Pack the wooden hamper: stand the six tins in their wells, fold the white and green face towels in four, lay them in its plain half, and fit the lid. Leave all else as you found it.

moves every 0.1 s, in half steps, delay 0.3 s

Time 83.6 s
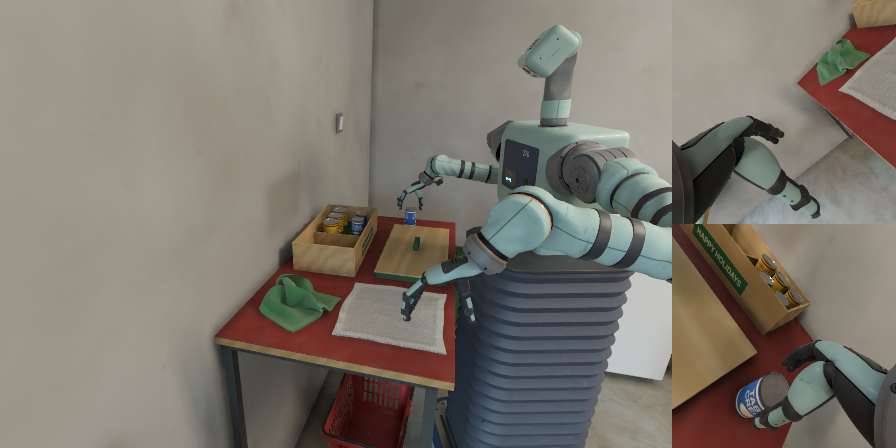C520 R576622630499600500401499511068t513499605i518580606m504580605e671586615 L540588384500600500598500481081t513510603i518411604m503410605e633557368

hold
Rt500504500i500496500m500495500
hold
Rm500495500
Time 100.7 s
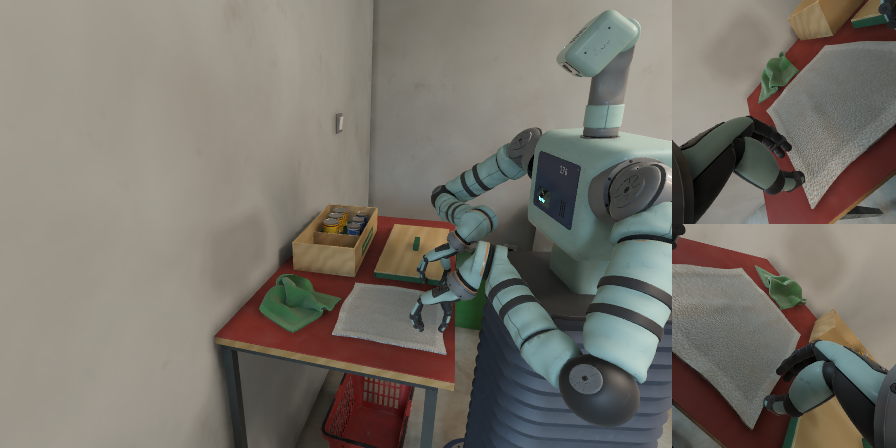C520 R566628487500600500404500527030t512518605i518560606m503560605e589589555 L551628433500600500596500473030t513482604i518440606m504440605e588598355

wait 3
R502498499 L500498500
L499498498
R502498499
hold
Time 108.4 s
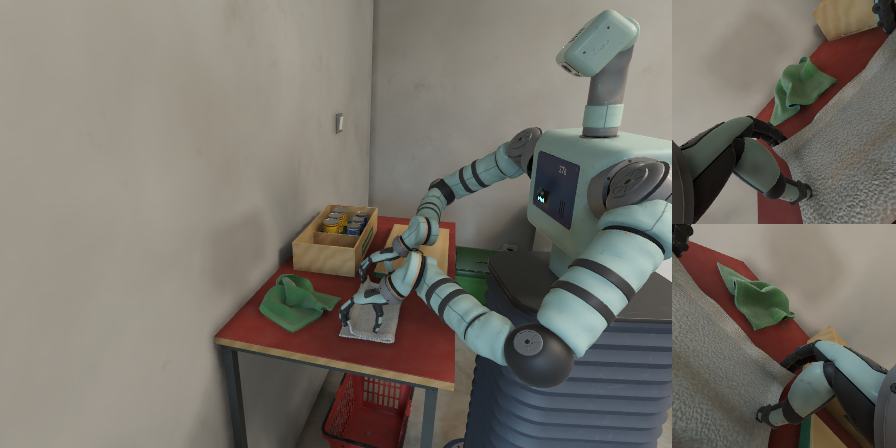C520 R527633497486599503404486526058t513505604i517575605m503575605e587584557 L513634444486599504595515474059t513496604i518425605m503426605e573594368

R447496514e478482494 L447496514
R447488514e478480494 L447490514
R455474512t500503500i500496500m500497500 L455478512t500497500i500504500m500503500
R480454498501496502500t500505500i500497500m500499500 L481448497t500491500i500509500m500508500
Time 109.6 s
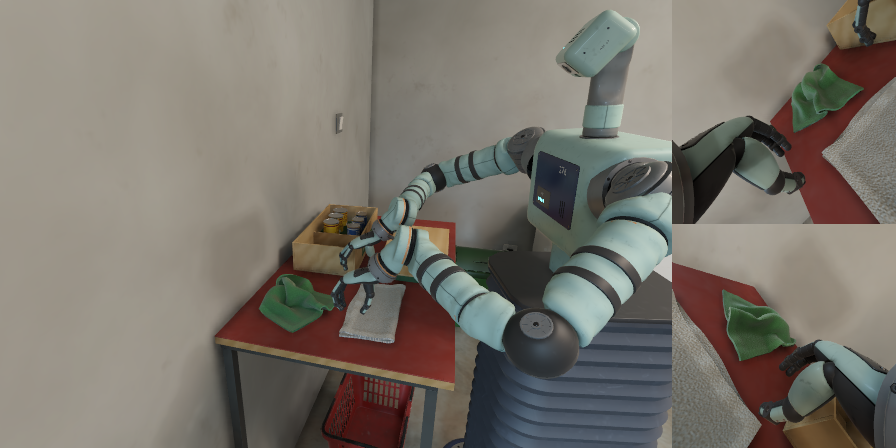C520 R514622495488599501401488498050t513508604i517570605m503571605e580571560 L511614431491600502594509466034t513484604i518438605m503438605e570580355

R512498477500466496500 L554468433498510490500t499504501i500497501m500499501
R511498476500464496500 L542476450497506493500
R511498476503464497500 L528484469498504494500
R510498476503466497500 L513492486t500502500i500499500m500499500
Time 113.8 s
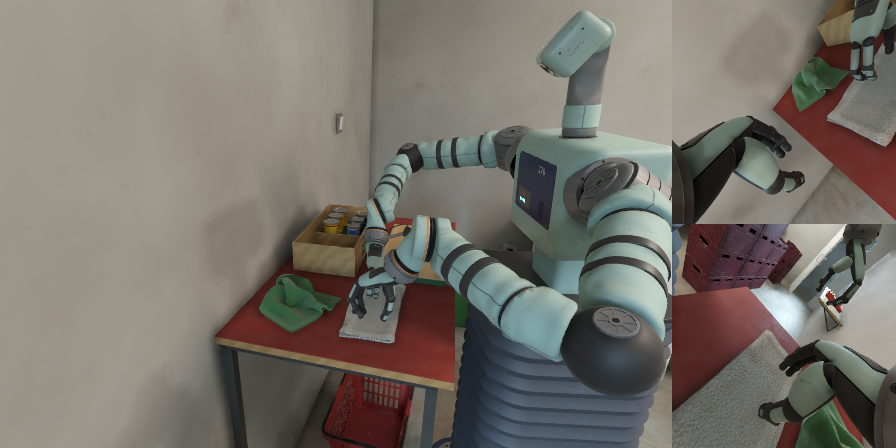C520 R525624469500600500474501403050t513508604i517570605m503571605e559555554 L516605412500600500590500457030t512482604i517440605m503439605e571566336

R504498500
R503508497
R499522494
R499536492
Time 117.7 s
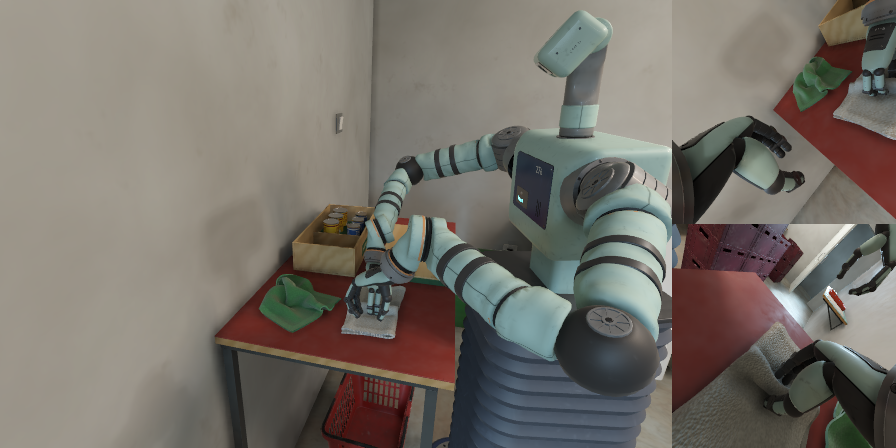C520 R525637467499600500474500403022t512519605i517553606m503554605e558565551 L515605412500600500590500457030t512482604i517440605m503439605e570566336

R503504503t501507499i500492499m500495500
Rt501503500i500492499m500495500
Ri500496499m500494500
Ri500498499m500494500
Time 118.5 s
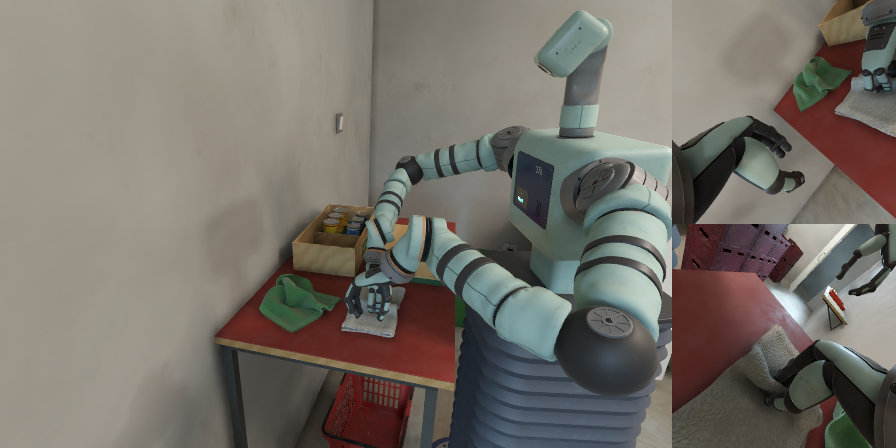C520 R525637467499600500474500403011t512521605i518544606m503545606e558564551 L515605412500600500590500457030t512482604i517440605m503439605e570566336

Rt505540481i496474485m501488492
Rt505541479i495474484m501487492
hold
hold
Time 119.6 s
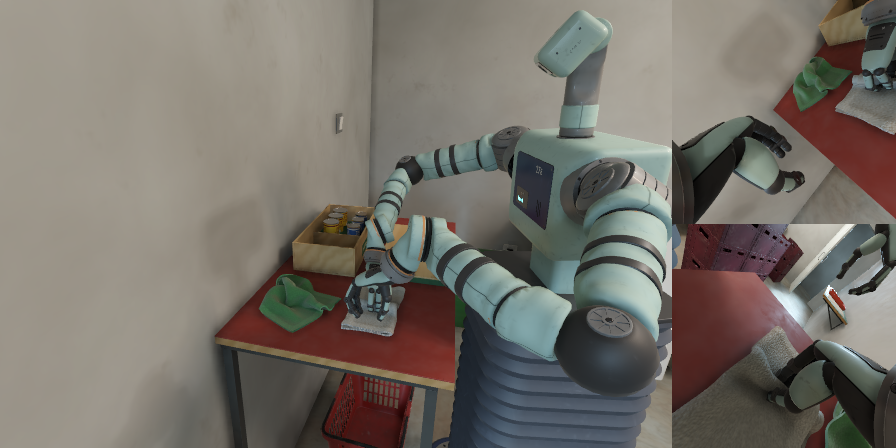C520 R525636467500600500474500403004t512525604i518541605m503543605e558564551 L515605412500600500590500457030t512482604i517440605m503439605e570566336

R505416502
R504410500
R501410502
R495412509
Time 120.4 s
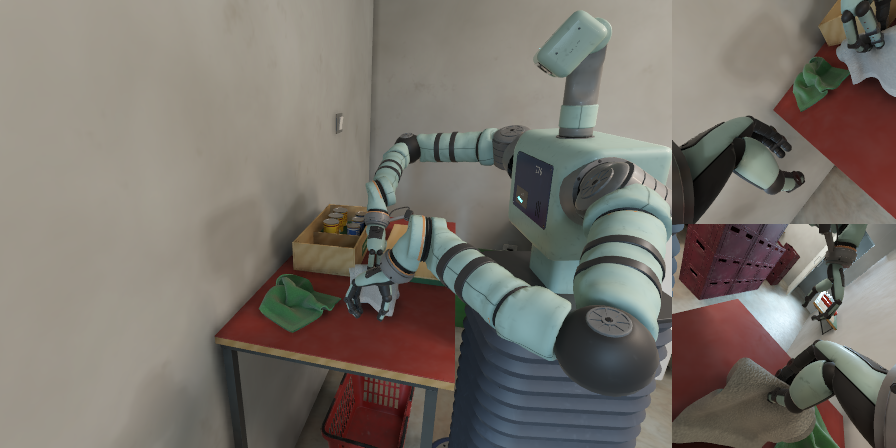C520 R524609468499600500474500403004t511526604i518541605m503543606e557546555 L515605412500600500590500457030t512482604i517440605m503439605e570566336

R433490568
R433492568500500500500
R433492566
R435494567
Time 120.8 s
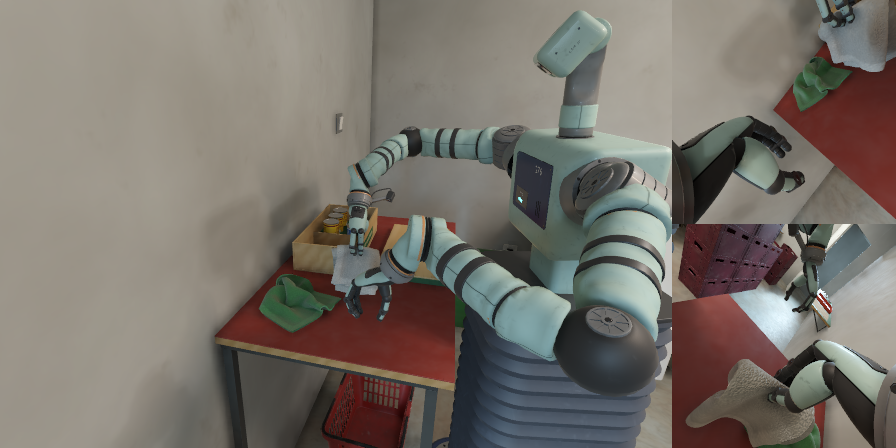C520 R510601481500600500474500403004t511526604i518541605m503543606e560544560 L514605412500600500590500457030t512482604i517440605m503439605e570566336

R442496568
R458502570
R477508569
R495514565t507539479m502485491e509506511
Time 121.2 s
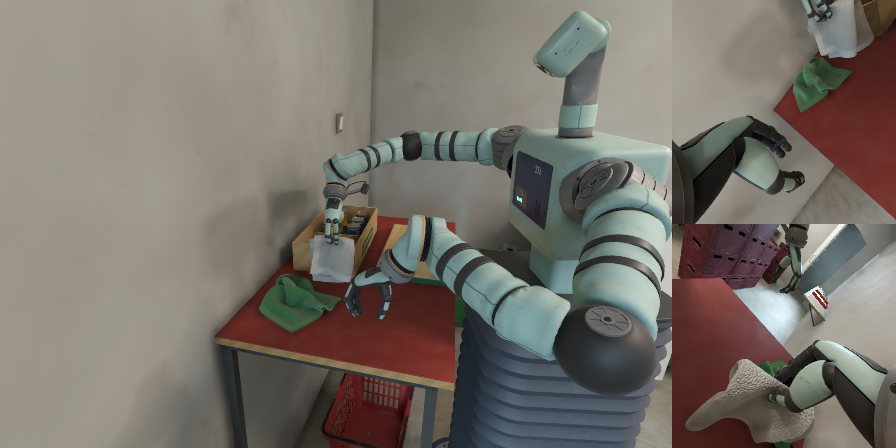C520 R495600496500600499474499403003t511526604i518541605m503543606e559547558 L514605412500600500590500457030t512482604i517440605m503439605e570566336

R508518564
R515518561
R519520559
R518522557
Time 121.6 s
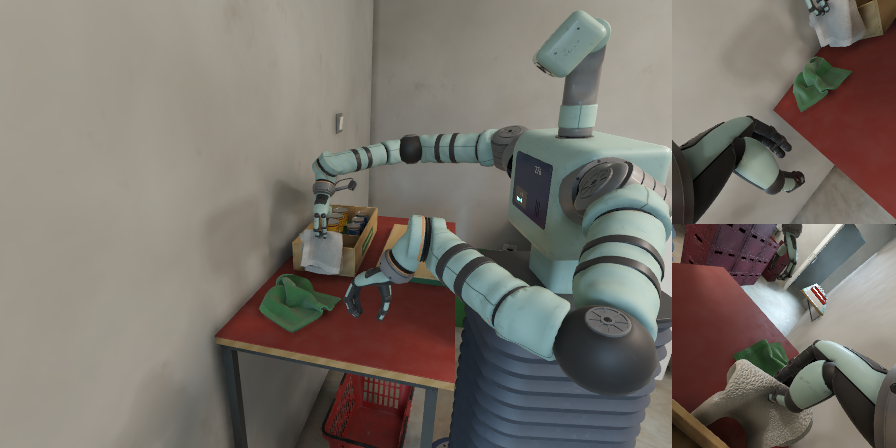C520 R490603511500600500474500403003t511527604i518541605m503543606e562549561 L514605412500600500590500457030t512482604i517440605m503439605e570566336

R517524556
R517528556
R517532554
R517534554
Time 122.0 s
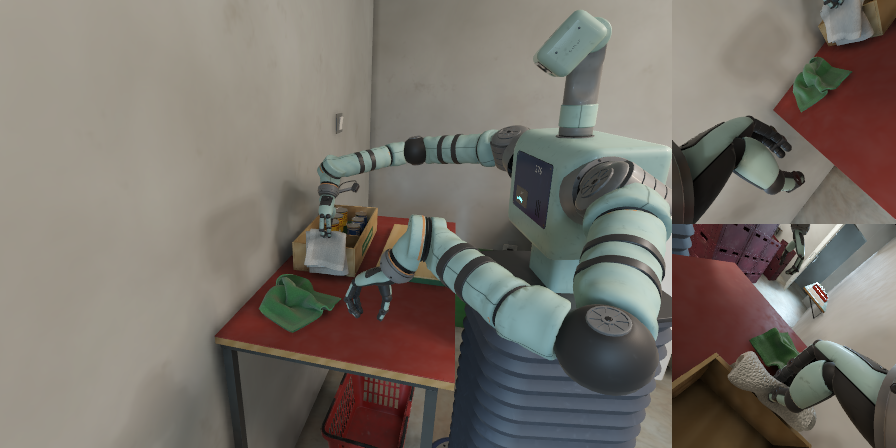C520 R493608524500600500474500403003t511527604i518541605m503544606e567552567 L515605412500600500590500457030t512482604i517440605m503439605e570566336

R518536551502500499500
R516538548
R515540546e504518500
R514542544e501520497
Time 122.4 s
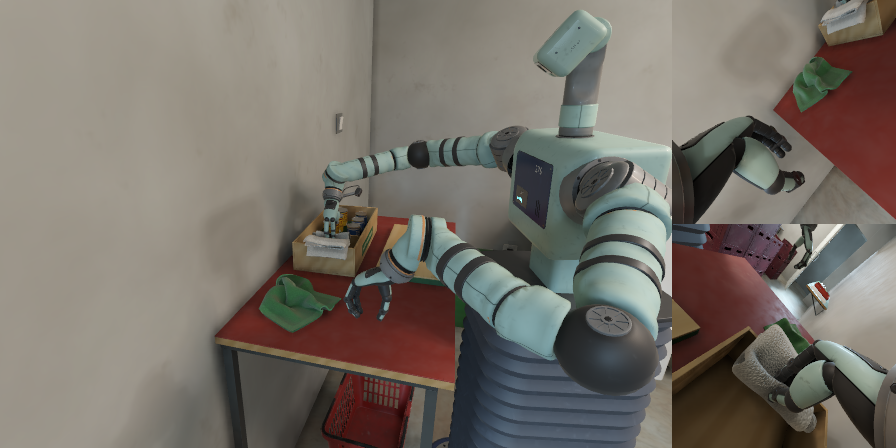C520 R497616537500600500474500403003t511527604i518541605m503543606e571556569 L515605412500600500590500457030t512482604i517440605m503439605e570566336

R513540545500500500500e501528493
R515534550e503532492
R516526548
R514516538
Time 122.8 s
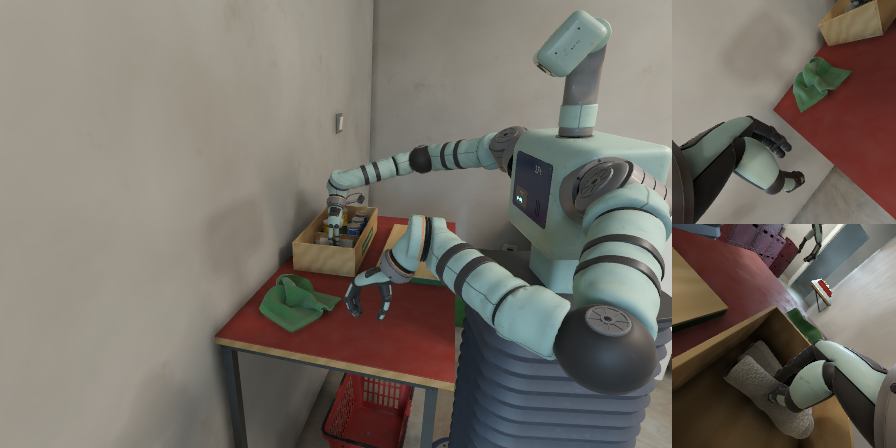C520 R500626547500600500474500403003t511527604i518541605m503544606e572561569 L515605412500600500590500457030t512482604i517440605m503439605e570566336

R508506525t506535482i496477486m501488492
R507500510t504518493i499496497m500501497
Rt502496500i500516501m500512499
Rt502487501i500522500m500516500
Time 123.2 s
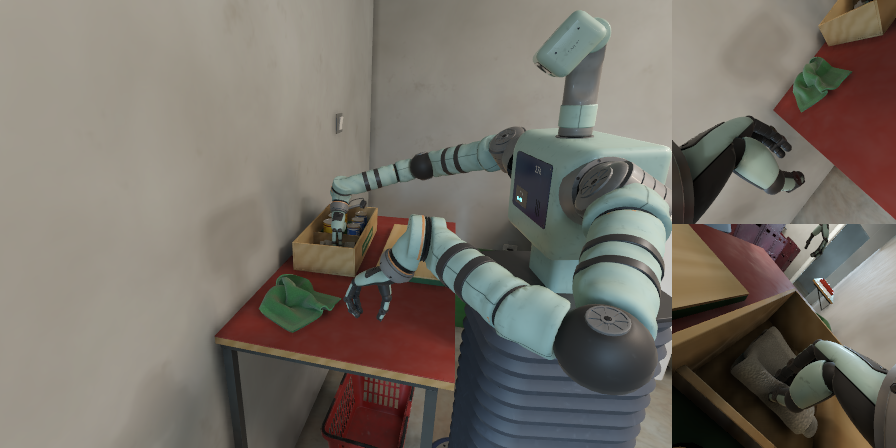C520 R502631557500600500474500403003t511527604i518541605m503544606e573565569 L515605412500600500590500457030t512482604i517440605m503439605e570566336

Rt502484500i499521498m500517499
Rt501487500i499513499m500513500
Rt500495500i499504500m500506500
Rt500499500
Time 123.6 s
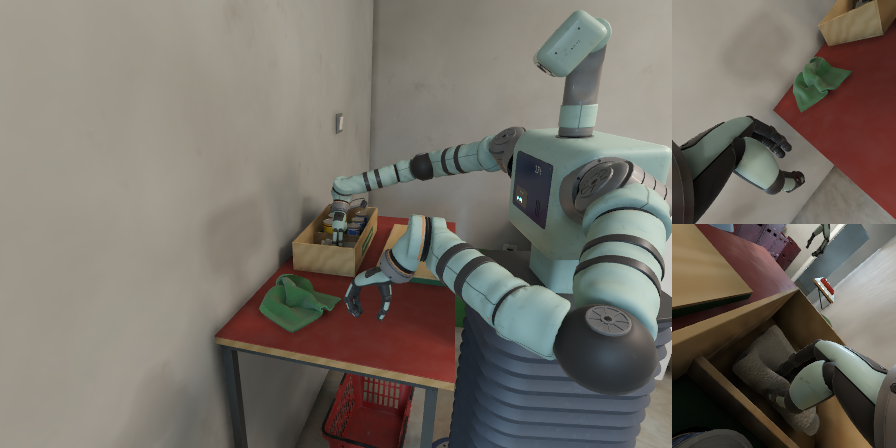C520 R503631557500600500474500403024t513521605i518558606m503557605e574565569 L515605412500600500590500457030t512482604i517440605m503439605e570566336

Rt500502500i500498500
hold
hold
hold
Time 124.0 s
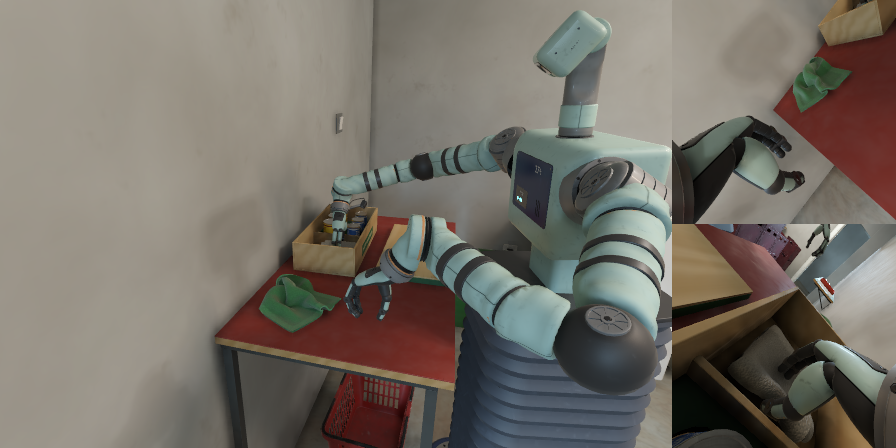C520 R502631557500600500474500403038t513514604i518564605m503565605e574565569 L515605412500600500590500457030t512482604i517440605m503439605e570566336

hold
hold
R501496497
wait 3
Re500512496
Re503522492
Re502526490
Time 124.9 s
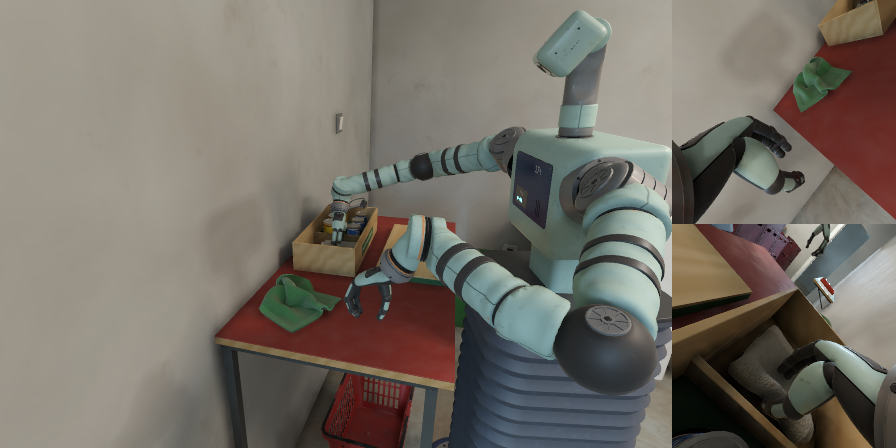C520 R502631557500600500474500403038t513514604i518564605m503565605e573565569 L515605412500600500590500457030t512482604i517440605m503439605e570566336

Re502526488
Re502526488
hold
hold
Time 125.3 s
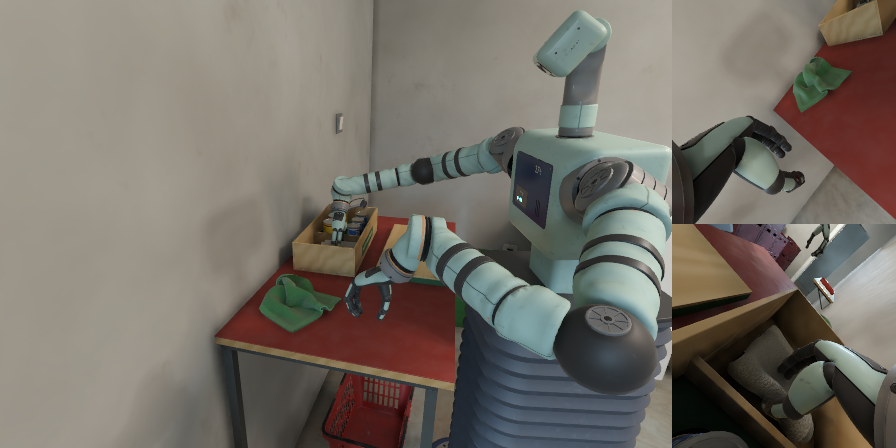C520 R502631557500600500474500403038t513514604i518564605m503565605e575570568 L515605412500600500590500457030t512482604i517440605m503439605e570566336

hold
R504482498
R504462498
R502440499
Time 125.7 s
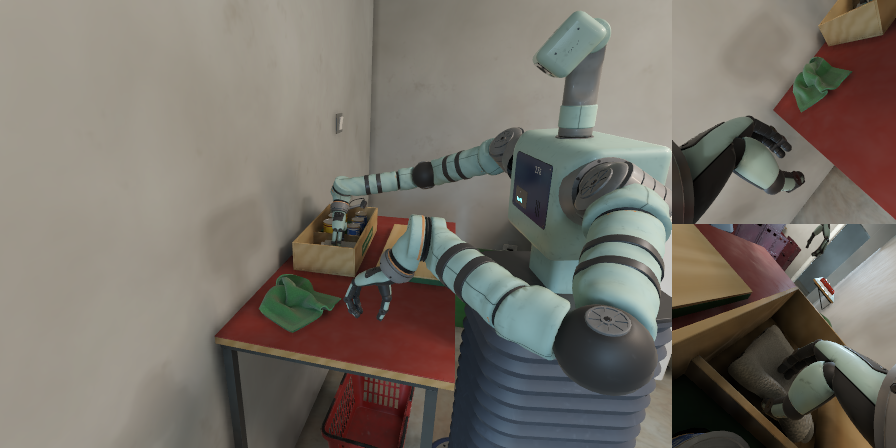C520 R502631557500600500474500403038t513514604i518564605m503565605e575572567 L515605412500600500590500457030t512482604i517440605m503439605e570566336

R502420499
R503412497
R501414493t500502500i500498500m500497500
R499430483500508500500t500504500m500499500
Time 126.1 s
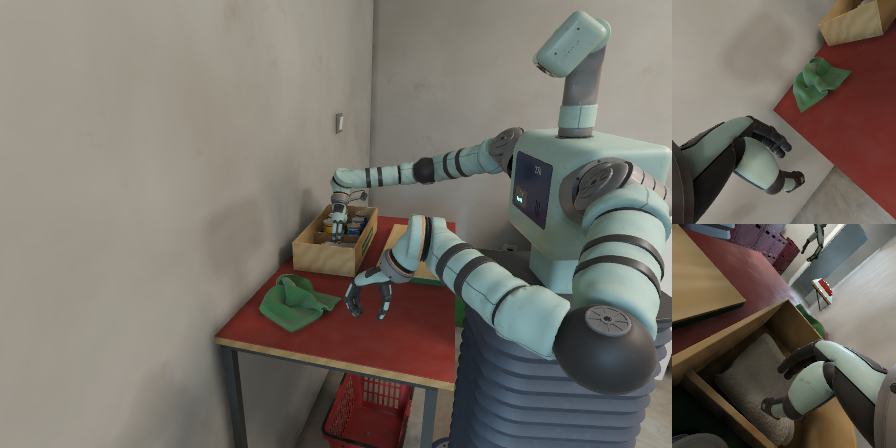C520 R502622557500600500474500403038t513514604i518564605m503565605e576569570 L515605412500600500590500457030t512482604i517440605m503439605e570566336

R499452468500520500500t501516497i500490498m500495499
R498472460498528501500t500501500i500499500m500499500
R498488455498532501500t500512498i500492499m500494499
R498496449500534500500t499495501i500502501m500499500
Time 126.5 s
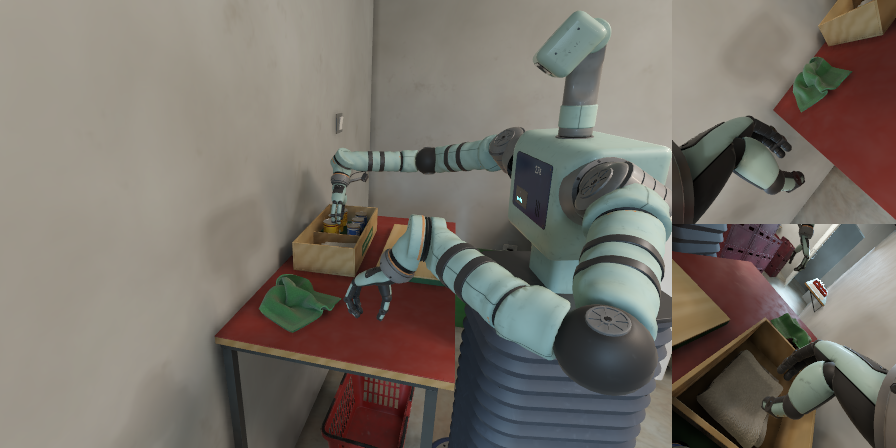C520 R502605553500600501467501406030t513519604i518561605m503563605e579560575 L514605412500600500590500457030t512482604i517440605m503439605e570566336

R497498447500536500500i500502501
R496500445498536501500m500501501
R496500445498536501500
R497500447498536501500
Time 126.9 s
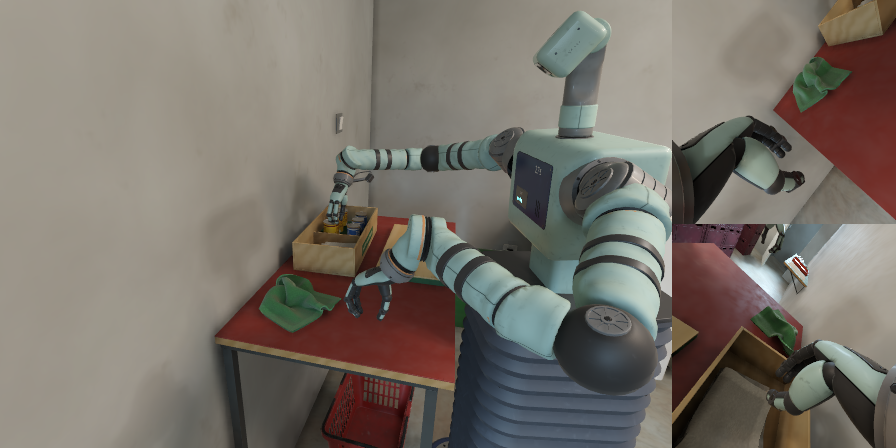C520 R501604542500600501444501417025t513522604i518559605m503560605e583560577 L515605412500600500590500457030t512482604i517440605m503439605e570566336

R497500447498534501500
R496498445500534500500
R496498445500536500500
R496500445498536501500
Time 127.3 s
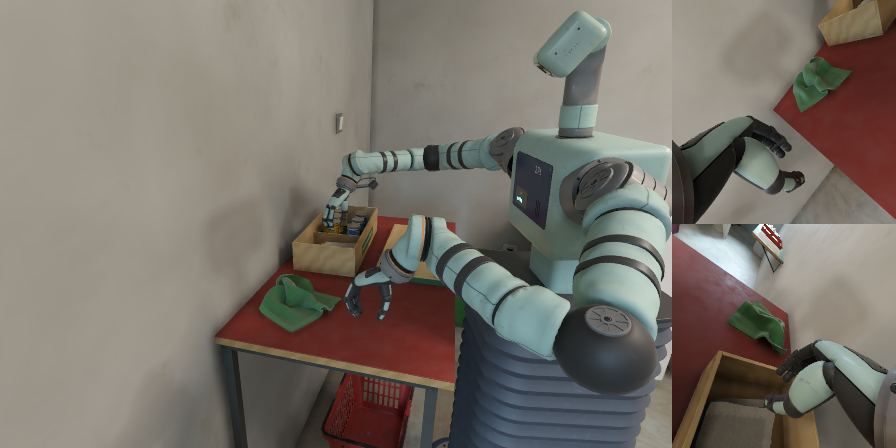C520 R499604530500600500423500436029t512519604i518561606m503560605e582559577 L515605412500600500590500457030t512482604i517440605m503439605e570566336

R496498445498536501500 L501498502
R497498447500536500500 L493498509500502500500
R497500447500536500500 L481498521500506500500
R496500445500536500500 L463498540500510500500
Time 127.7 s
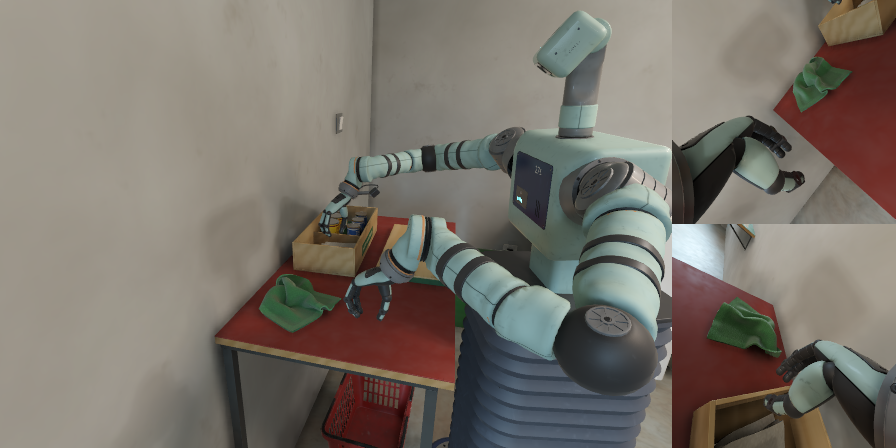C520 R498605518500600500409500459029t512519604i518561606m503560605e577560574 L514605412500600500590500457030t512482604i517440605m503439605e569566336

R496500445500536500500 L446500556500514500500
R495500448498536501500 L435500567500516500500
R497500447498536501500 L431500573501516502500
R497500447500536500500 L432500575501516502500
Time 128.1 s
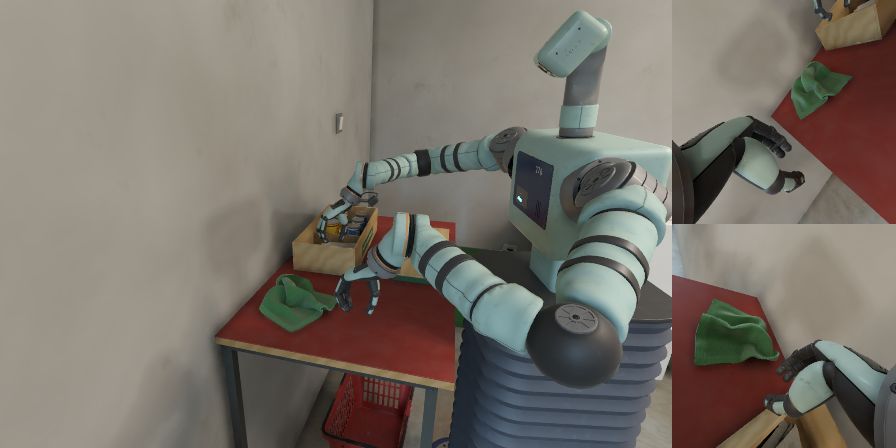C520 R497605506501600500401501485029t513519604i518561606m503560605e569562566 L506605421500600500587499451030t512482604i517440605m503439605e561569344

R498500449501536502500 L433498572501518502500
R499504452501536502500 L431498573501518502500
R498508455500536500500 L431502573501518502500
R499514461500536500500 L434518570502518504500
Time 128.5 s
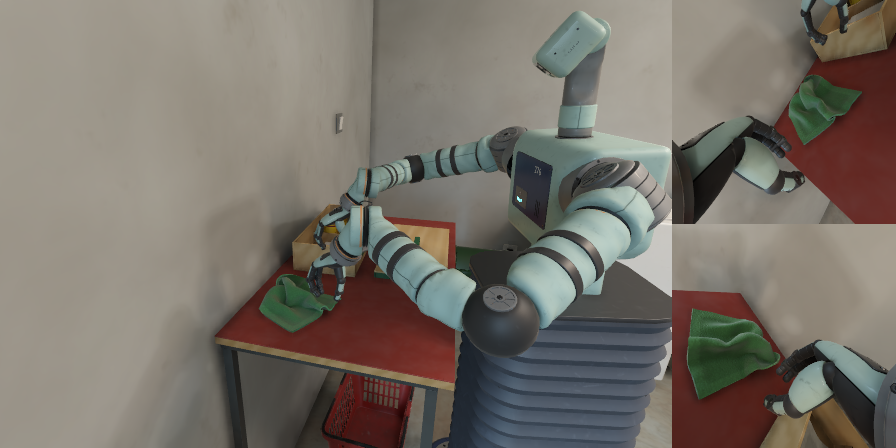C520 R495606495500600500401500513029t513519604i518561606m503560605e560565554 L490606437501600500580499440030t512482604i517440605m503439605e549571361

R498524466500532500500 L442536562502516504500
R499550468500520500500e489522455 L460556543501510502500
R500568470e499530463 L477570527501504502500
R503560481e505528476 L492560512
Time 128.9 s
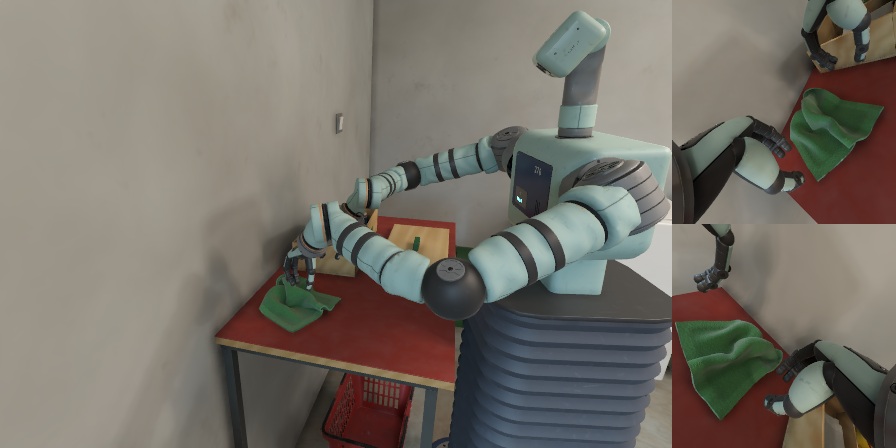C520 R494610486500600500408500539029t513519604i518561606m503560605e554568542 L476611452501600500571499430030t512482604i517440605m503439605e541571381

R504538494 L501538502
R504516498 L502516499
R503504501
L504498498
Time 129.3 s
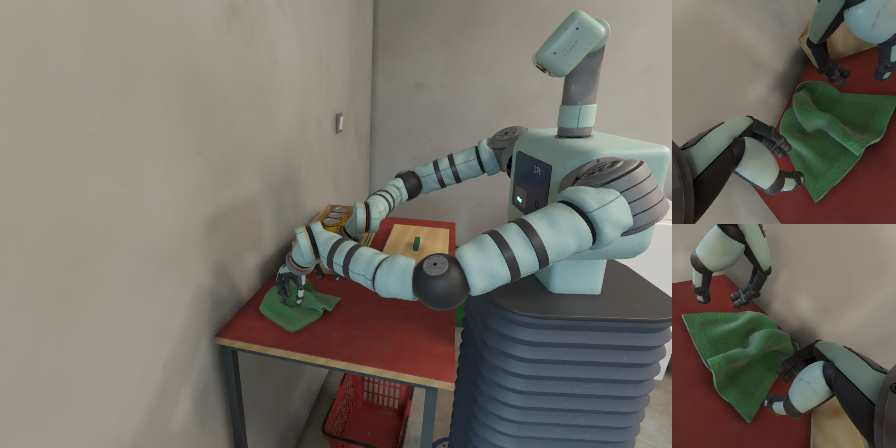C520 R494623482500600500409500541029t513519604i518561606m503560605e555573536 L472623455500600500570500428030t512482604i517440605m503439605e542575389

hold
hold
hold
hold
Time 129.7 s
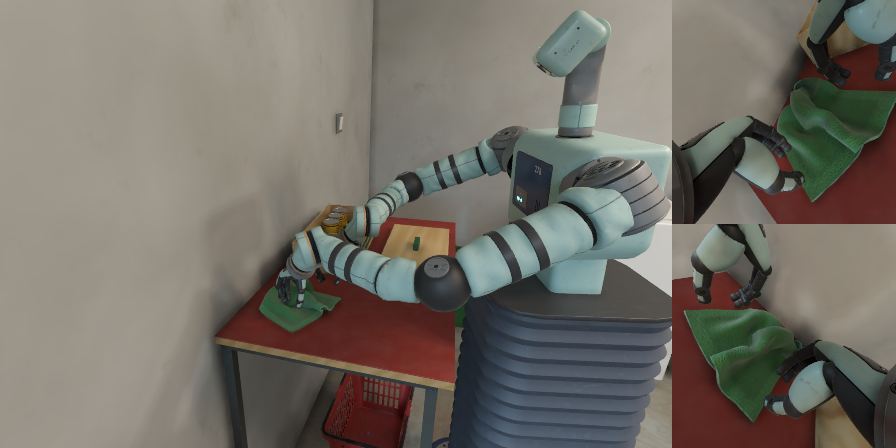C520 R494624482500600500409500541029t513519604i518561606m503560605e555574536 L472624455500600500570500428030t512482604i517440605m503439605e542575389

hold
hold
L504496500
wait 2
R503508501 L502508499
R503522501 L502520499
R503538501 L503536501
R503546501499500503500 L503546501
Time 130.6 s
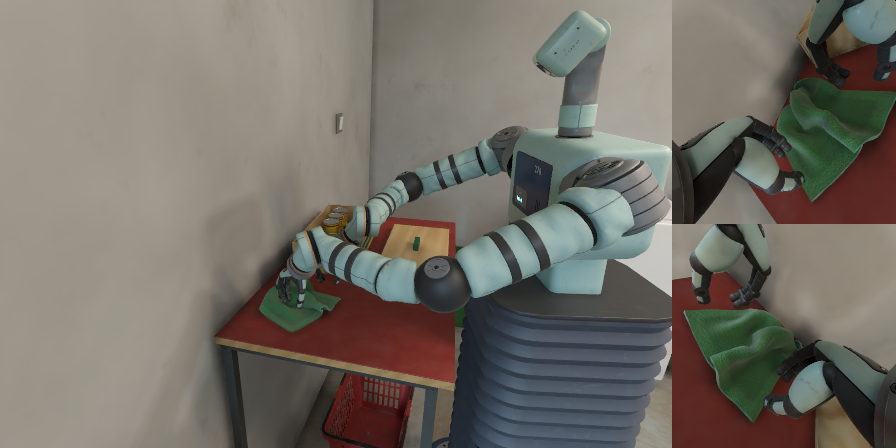C520 R494625482500600500409500541029t513519604i518561606m503560605e555574536 L472625455500600500570500428030t512482604i517440605m503439605e543576389

R502540499 L502540499
R502528499 L502528499
R503512501
L504500500
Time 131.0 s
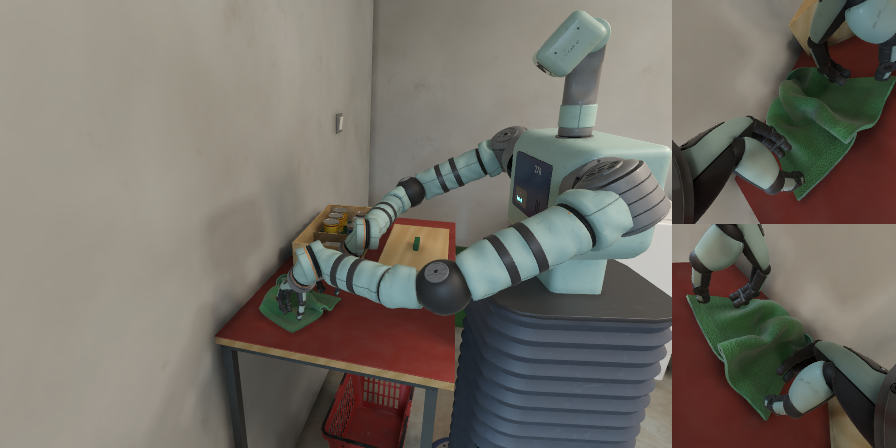C520 R494634482500600500409500541029t513519604i518561606m503560605e557578534 L472634455500600500570500428030t512482604i517440605m503439605e544579392

hold
hold
L502496499
R502500499 L502500499
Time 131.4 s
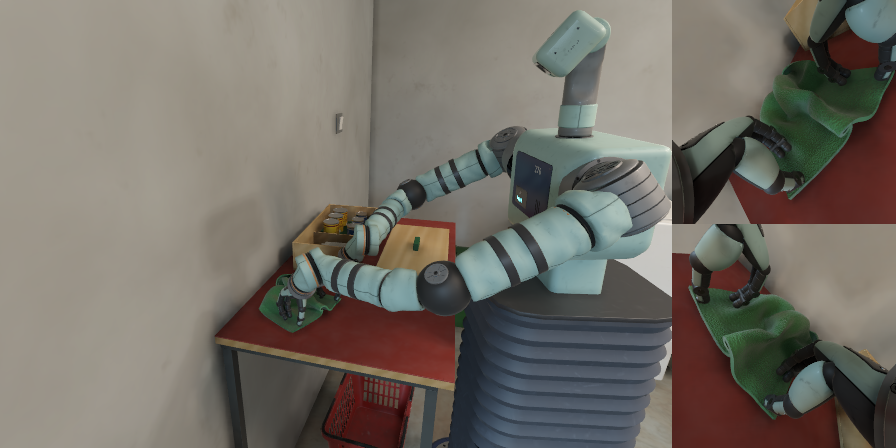C520 R494636482499600500409499541029t513519604i518561606m503560605e557579534 L472636455500600500570500428030t512482604i517440605m503439605e544580393

R502502499 L503502501
R502502499 L502502499
L504502498
R502500499 L504504498
R502502499t500502501i500496500m500497500 L502506499t500497500i500503500m500503500
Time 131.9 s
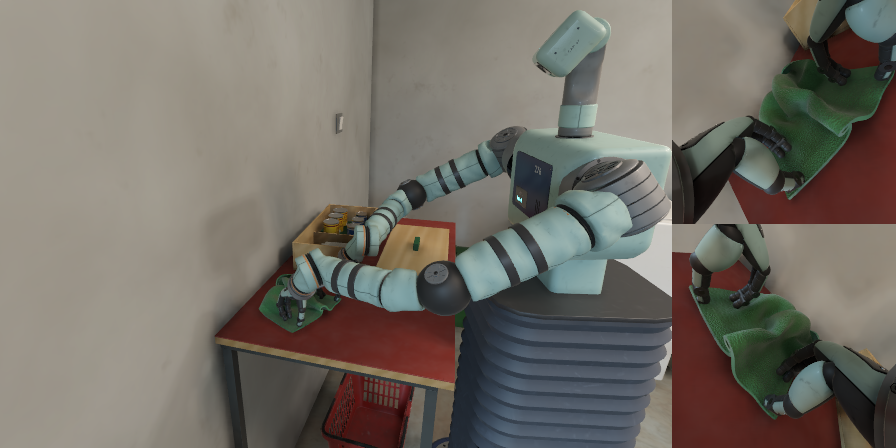C520 R494637482499600500409500541029t513519604i518561606m503560605e557579534 L472637455500600500570500428030t512482604i517440605m503439605e544580394

Rt500505501i500494500m500494500 Lt500495500i500505500m500505500
Rt500505500i500494500
Rt500506500i500494500m500494500 Lt500495500i500506500m500505500
R500502500t500506500i500494500m500494500 Lt500496500i500506500m500505500
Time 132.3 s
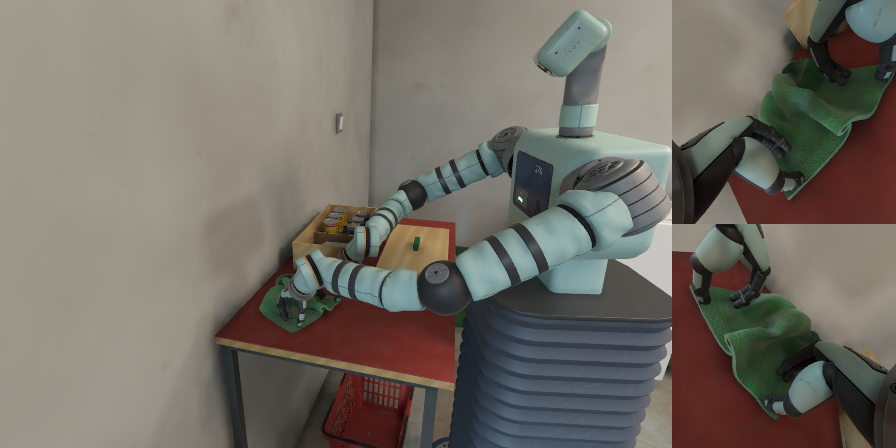C520 R494637482499600500409499541027t512519605i518559606m503559605e557580534 L472638456500600501570501428028t512482604i517441605m503441605e545580394

Rt500505500i500493500m500495500 Lt500496500i500506500m500505500
R503502501t500506500i500493500m500495500 Lt500496500i500506500m500505500
Rt500507500i500493500m500495500 L503504497t501496500i500507500m500505500
Rt500506499i500492499m500495500 Lt501495500i500507499m500505500
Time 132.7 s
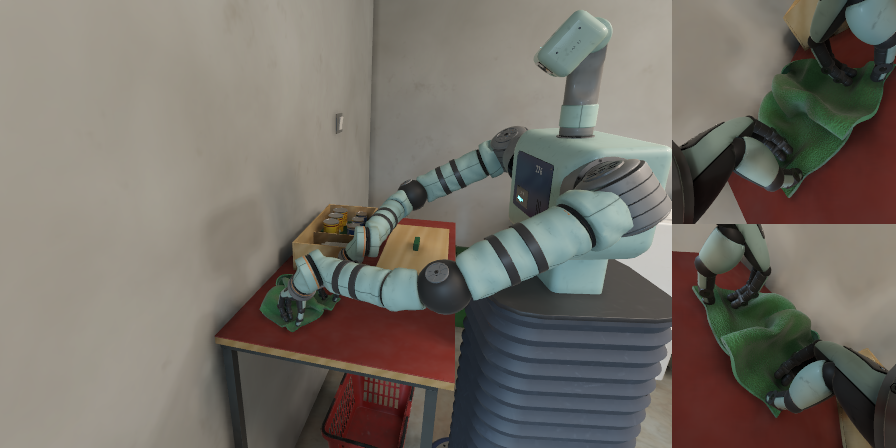C520 R494637482499600500409499541015t512525605i518552606m503552605e557580534 L472637456500600501570501428018t512477604i517446606m503446605e545580394

Rt500507499i500492498m500495500 Lt500495500i500507499m500505500
Rt500508499i500492498m500494500 Lt500495500i500507499m500505500
Rt500503499i500498499 L504504498t500495500m500505500
Rt501505499i500497499m500498499 Lt500494500i500506499m500505500
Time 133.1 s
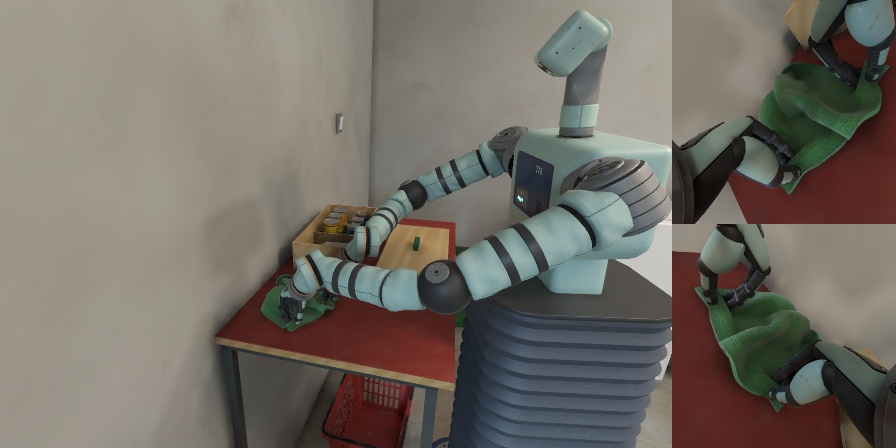C520 R494637482499600500409499541004t512530605i518546606m503547605e557580534 L472637456500600501570501428009t513473604i517452606m503451605e545580394

Rt502521492i498487494m501493496 Lt500496499i500504499m500506499
Rt504535484i497479490m501489494 Lt500497499i500501499m500506499
R502502499t506543475i497473484m501486492 Lt501487496i499508497m500504498
Lt503472489i498516493m501508495
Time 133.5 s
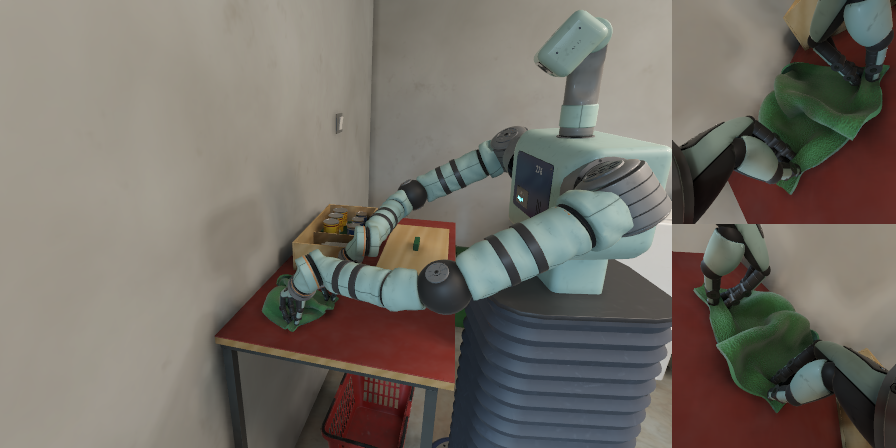C520 R494637482499600500409499541003t512528606i518543606m503544606e557580534 L472637456500600500570501428003t513471606i518456606m503456606e544580394

Lt505460479i497523487m501512492
Lt506458476i497525485m501513492
hold
hold
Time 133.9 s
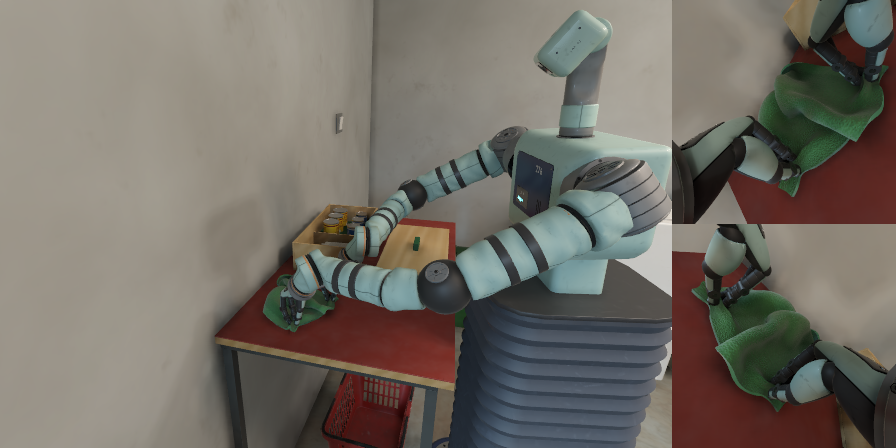C520 R494637482499600500409499541001t512530606i518543606m504544606e557580534 L472637455500600500570500428000t513471606i518459605m504459605e544580394

R500488500 L502490499
R501472502 L504474498
R500452504 L504452498500498500500
R502436510500498500500 L506434499500496500500t505459476
R505422517500496500500 L511422500500490500500
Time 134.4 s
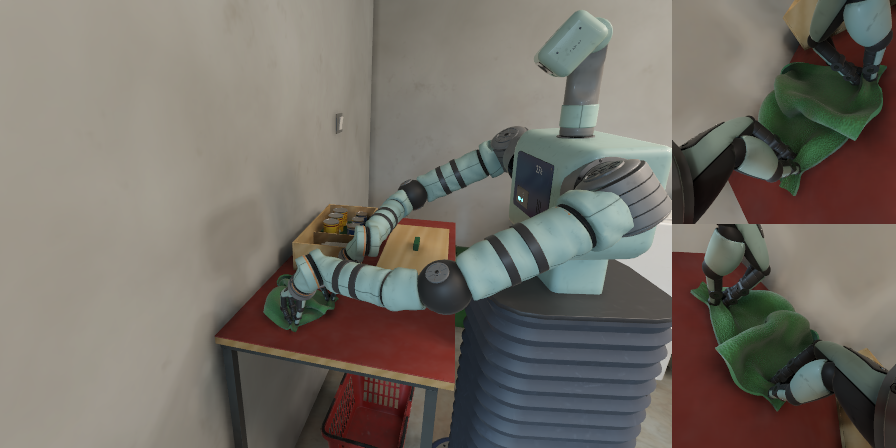C520 R494636482499600500409500541000t512530605i518543606m504544606e557579534 L472636455500600500570500428000t513470605i518458606m504459605e544580393

R506414528500496500500e493458535 L513414501500482500500
R502412534500494500500 L513410501500478500500
R501410537500494500500 L511412500500478500500
R503412538501494497500 L511412500500478500500
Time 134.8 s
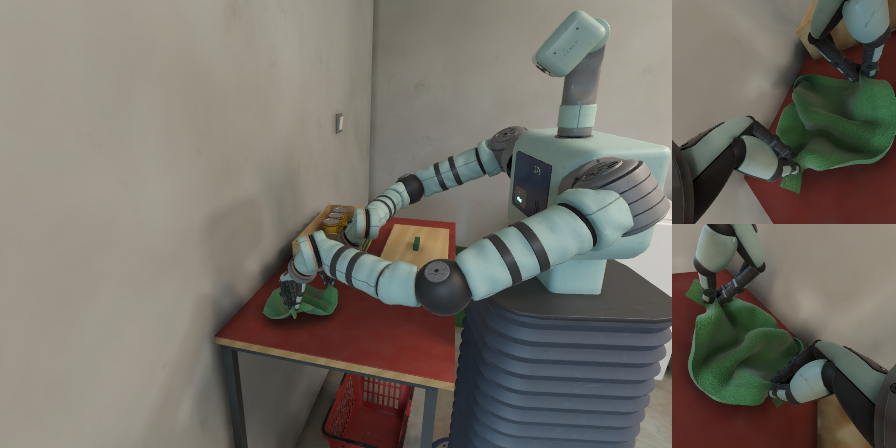C520 R494621485499600500408499540000t512530605i518543606m504544606e556572541 L473622455500600500574500433000t513470605i518457606m504459605e542575387

R502412536501494497500 L513412499499478498500
R502412536500494500500 L513410499499478498500
R502410536500494500500 L513410501500478500500
R502410536502494499500 L513410501500480500500
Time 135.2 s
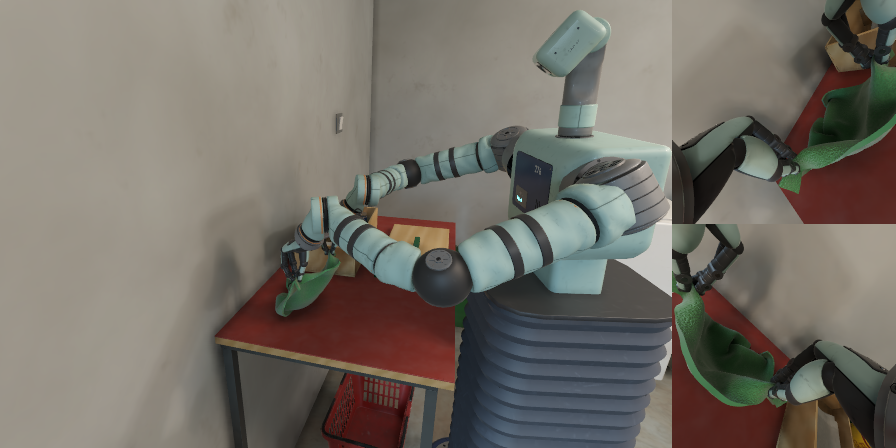C520 R494602493500600500406500535000t513530605i518543606m504544606e556562550 L475603455499600500584500446000t513470605i518457606m504459605e540567384

R504412535502494499500 L513412499500480500500
R508420534500496500500 L516422497499478498500
R514436527500496500500 L522438495499480498500
R526480510 L531480491500488500500
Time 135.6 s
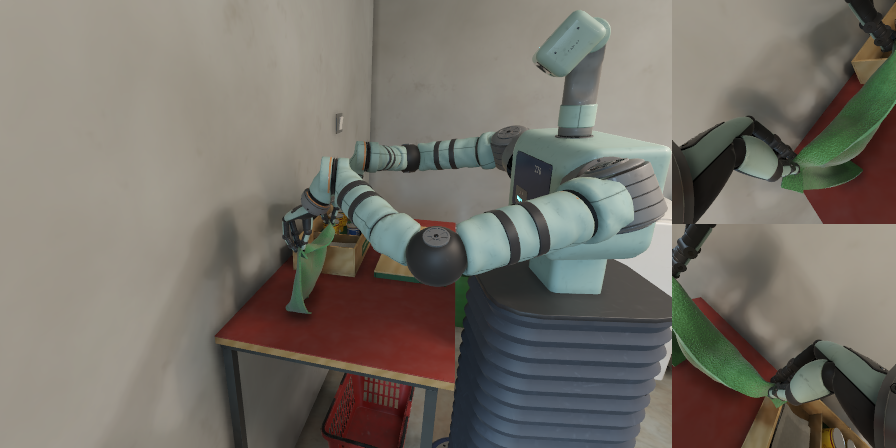C520 R494583501500600500405500531000t513530605i518543606m504544606e558551557 L478583455500600500592500461000t512470605i518458606m504459605e536557385

R536524498 L540524487
R542544491 L543544484
R543548488 L540548483
R543548488 L543548484
